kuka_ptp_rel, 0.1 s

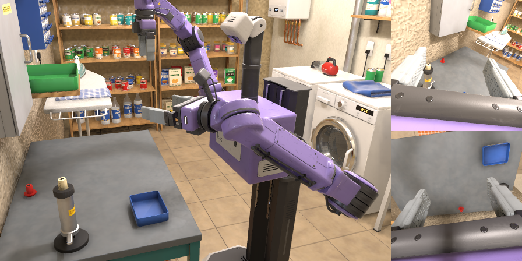R joints 170 26 49 72 46 -163 109, 376 -196 518, 0 0 -100, 0 100 0, 94. L joints 141 90 75 107 137 62 -56, 467 290 477, 51 -86 -7, -86 -51 3, 94. Torso joints 628. Base. Camera 679 1002 720, -36 -85 -38, -92 38 1

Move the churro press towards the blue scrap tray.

R: PTP_REL {A1 -0.66, A2 0.22, A3 0.26, A4 0.21, A5 -0.24, A6 0.93, A7 0.20}
L: PTP_REL {A1 -0.02, A2 -0.25, A3 -0.01, A4 -0.01, A5 -0.57, A6 -0.04, A7 0.80}
